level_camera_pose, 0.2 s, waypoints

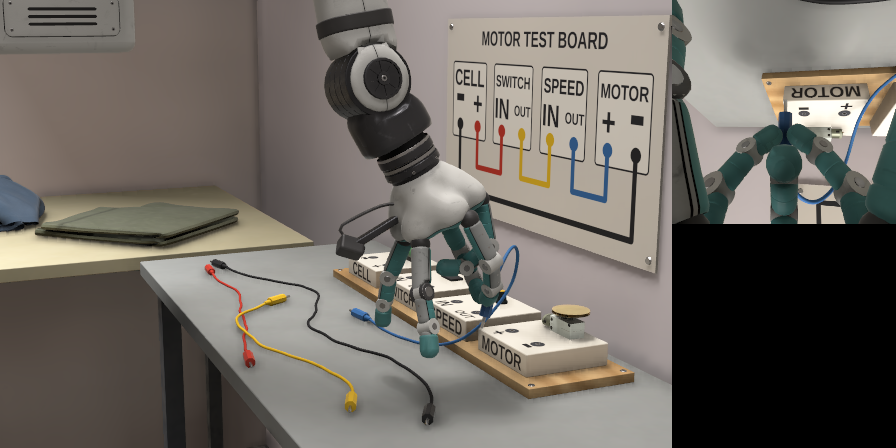R 151 278 1013, 48 88 3, 56 -33 76, 77, tips 0 -107 138, 111 -36 129, 8 6 143, 13 -17 93, -7 -5 143. Base. Camera 383, 0 20 98, 100 1 0
R538569503548588503556467576077t500500500i500500500m500500500r500500500l500500500 B500500500

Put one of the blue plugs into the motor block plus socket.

R549576523553583517542457580073m489491491l513507490 B500499500
